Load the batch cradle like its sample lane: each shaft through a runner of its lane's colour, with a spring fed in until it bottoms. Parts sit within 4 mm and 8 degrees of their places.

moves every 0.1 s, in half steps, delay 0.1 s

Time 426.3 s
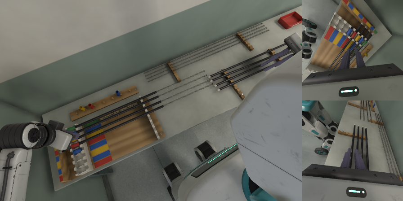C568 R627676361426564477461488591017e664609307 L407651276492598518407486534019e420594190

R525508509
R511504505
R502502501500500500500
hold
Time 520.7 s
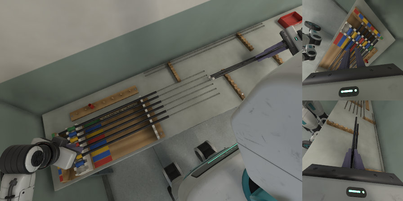C568 R620673375424563484461474588011e660613312 L412651263492598518407486534019e423598177

R427480421480500494500
R417494407477500492500
R412500404475500491500
R412502404475500491500
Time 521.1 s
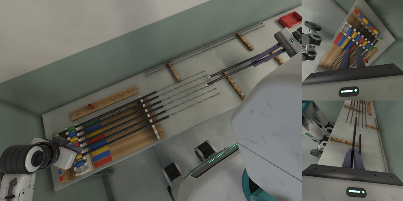C568 R604669357428565475460491591011e667602303 L412652263492598518407486534019e423598177

R412502404475500491500
R411500406475500491500
R408500411477500492500
R403500418480500494500
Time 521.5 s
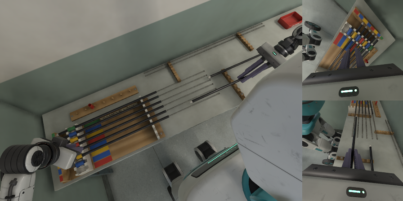C568 R584669336433565463460511591011e667600302 L412651263492598518407486534019e423598177

R396500425486500496500
R390498435492500497500
R386498444
R383496449
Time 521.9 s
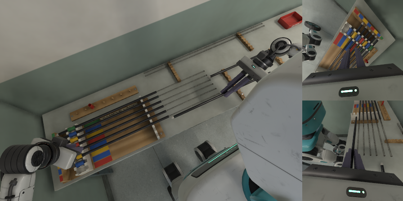C568 R561669320436564457461521590011e663609309 L412651263492598518407486534019e423598177

R383496449e446568553
R381496451500500500500e433566559
R383496449
R384498448500502500500
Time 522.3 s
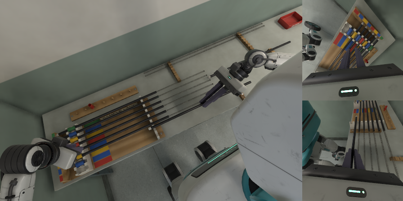C568 R535669308436564457461521590011e648625321 L412651263492598518407486534019e423598177

R385498441500504500500
R387498438501506498500
R392500434501506498500
R396500429501508498500
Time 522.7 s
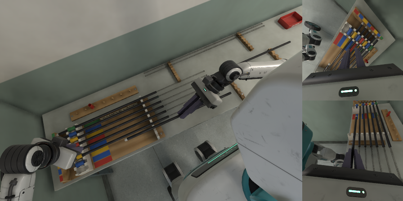C568 R510668295436565459464521591011e624635331 L412651263492598518407486534019e423598177

R404502432501508498500
R417502441503506499500
R434504454503506499500
R449508469
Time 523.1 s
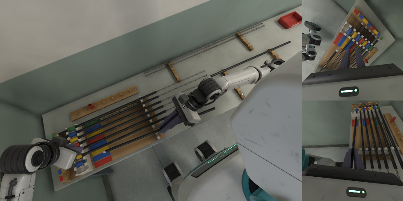C568 R490668280435567463468520593011e600641332 L412652263492598518407486534019e423598177

R457512479
R459514485
R464514489
R472512491
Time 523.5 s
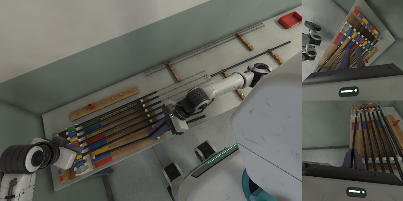C568 R480671276435567464470520593011e590644330 L412652263492598518407486534019e423598177

R482508495
hold
hold
hold
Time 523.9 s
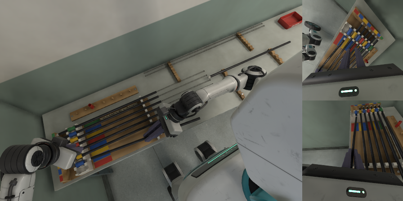C568 R477672275435567464470520593011e588645329 L412651263492598518407486534019e423598177

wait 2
R495500497
R489502495
R486502496
R486500496
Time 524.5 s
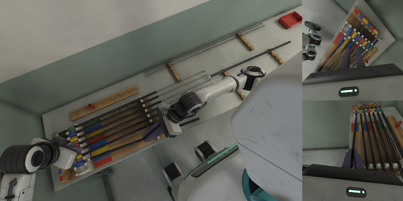C568 R476673274435567464470520593011e586645329 L412652263492598518407486534019e423598177

R486500496
R483500496
R483500496499500502500
R485500497
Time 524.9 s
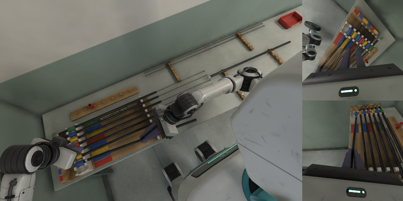C568 R472673273435567464469520593011e583645328 L412651263492598518407486534019e423598177

R487504506498496503500
R487508516497492505500
R490510519498492506500e507494504
R489510517498492506500
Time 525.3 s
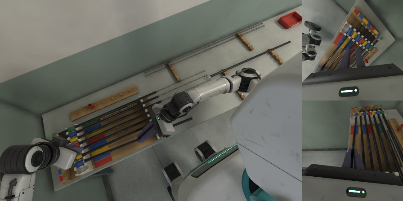C568 R469674275435564460465521591011e583645328 L412651263492598518407486534019e423598177

R488510511498494503500
R486506500
R479498491
R474498488502500501500
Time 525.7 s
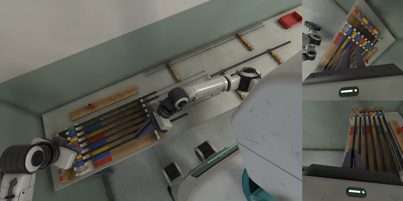C568 R466675276435562457461521590011e580645327 L412652263492598518407486534019e423598177

R470498487
R467498485
R463500483
R462504485
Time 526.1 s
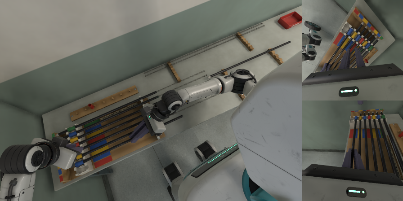C568 R459675273435562457461521590011e573644325 L412651263492598518407486534019e423598177

R466506487
R470506487
R476504489
R479502491
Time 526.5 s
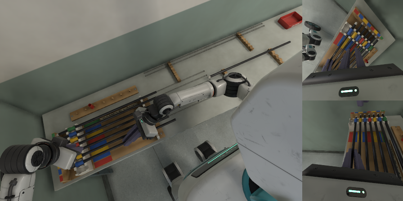C568 R452676270435562457461521590011e566644321 L412651263492598518407486534019e423598177

R483500493
R487500494
R492500497
hold
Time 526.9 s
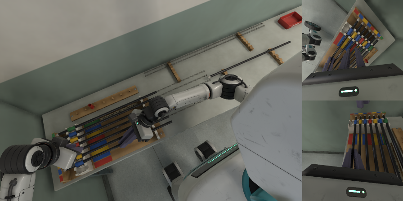C568 R448676269434562457461521590011e564644320 L412651263492598518407486534019e423598177

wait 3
R498500499500500500510 L500500500500500500509
R498500499500500500506
hold
hold
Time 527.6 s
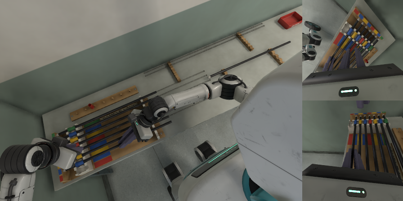C568 R448676269435562457461521590020e563644320 L412651263492598518407486534028e423598177

hold
hold
R502490504 L498502506503498499500
R505470511 L497508519508494498500
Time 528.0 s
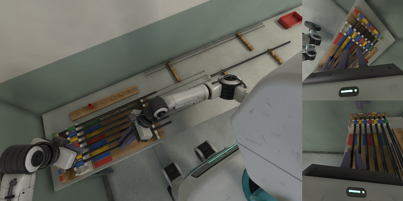C568 R448676269435562457461521590017e563644320 L412652263492598518407486534028e423598177

R517456525 L495514540514486497500
R532456542504500501500 L493522562520480494500
R551468565511500502500 L490530584528472490500e495492518
R568486583516500505500 L488534602535466490500
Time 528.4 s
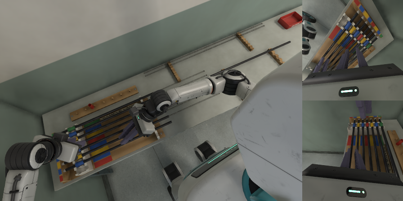C568 R453667276434563459461518590017e570639327 L411656274493595529403487521028e422597181

R577498594518500505500 L487534611538464489500
R582502597518500505500 L486536608538464489500
R582504597518498505500 L485532596535468490500
R581504596518498505500 L488526581532472492500
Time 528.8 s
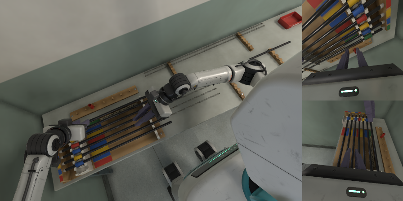C568 R471667297431565468461503592017e592637334 L408664298490585552401493491028e420597189

R581504596518500505500 L490528563523478494500
R582504597518500505500 L491538547514488497500e495504537
R582502597518500505500 L492540531508494498500e496504531
R579502598518500505500 L495532516e498502521
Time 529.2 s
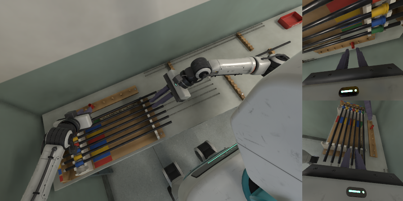C568 R489667319428566478461488591017e615633334 L406671310486577562403500477028e419598197

R581502596518500505500 L497522505e499504509
R581502596518500505500 L498506503
R579502598520500506500 L500502500
R579502598520500506500
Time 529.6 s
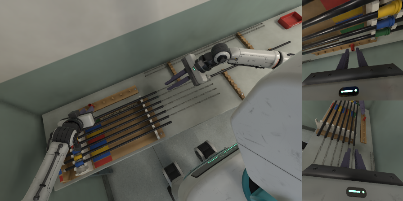C568 R507667340425565487462473589017e632629330 L405675312485577562403500477028e418599199

R581500599518502505500
R582500597518502505500
R581500596520500506500
R579500598520500506500
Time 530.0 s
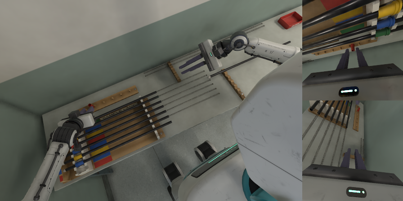C568 R526667362422563497464459584017e643626324 L406675312485577562403500477028e418599199

R579502595518500505500
R575502590518500505500
R562508577517500504500
R540522555512500503500
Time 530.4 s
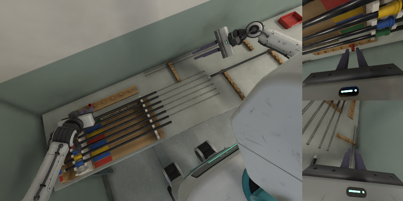C568 R543667383419559506467446578017e646626322 L406675312485577562403500477028e418599199

R515538532
R493550510503502499500
R481548497e493512500
R484536495
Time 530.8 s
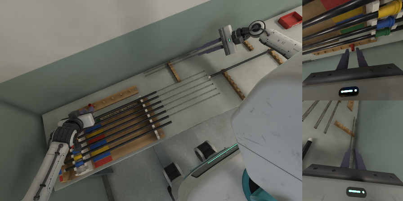C568 R545677388419558508467443575017e644630323 L405675312485577562403500477028e418599199

R492520497
hold
hold
hold
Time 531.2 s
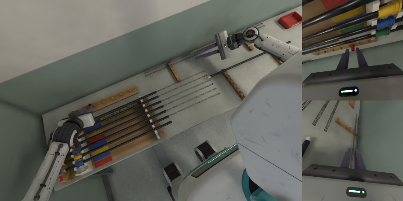C568 R543680388419558509467443575017e643631323 L405675312485577562403500477028e418599199

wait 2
R486508503502500501497 L497512508
R472518506 L495524516
R470522506 L495528518
R473518504 L496528517501498503500
